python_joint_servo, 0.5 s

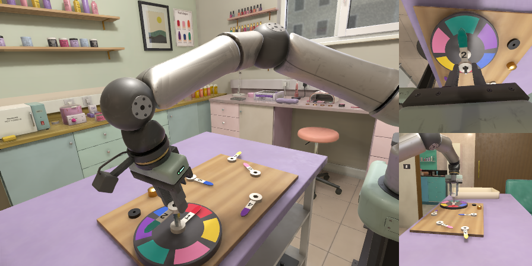R joints -105 -62 -112 84 -61 92 -9, 442 -373 91, -31 -4 -95, 13 -99 0, 28. Torso joints 513. Camera 673 -68 351, -69 -66 -30, -68 73 -6
arm.servo_j([-1.829, -1.077, -1.950, 1.461, -1.069, 1.614, -0.150])
arm.gripper.move(0.028)
torso.move(0.513)

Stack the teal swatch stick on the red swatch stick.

arm.servo_j([-1.831, -1.124, -1.981, 1.485, -1.105, 1.556, -0.129])
arm.gripper.move(0.018)
